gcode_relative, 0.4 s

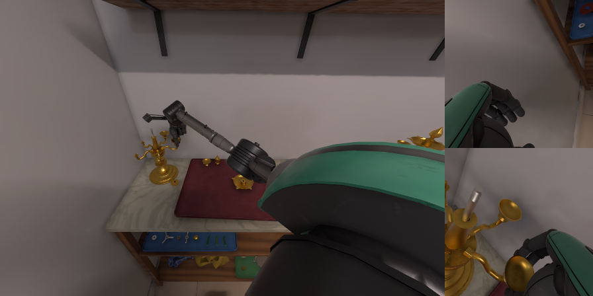R 665 -357 201, -2 2 -100, 87 -49 -3, 22, tips 15 25 124, 24 66 125, 6 58 125, -10 43 56, -22 42 51. L 268 230 -13, -3 4 -100, -100 5 3, 39, tips 15 -20 124, 21 -74 125, 4 -74 126, -12 -75 122, -28 -76 109. Base. Head -46 34. Camera 71 -64 604, 57 -59 -57, -72 -70 1

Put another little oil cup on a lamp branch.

T1 G91 G1 X17.8 Y-7.8 Z0.9 A0.1 B0.2 C0.0 S7.2
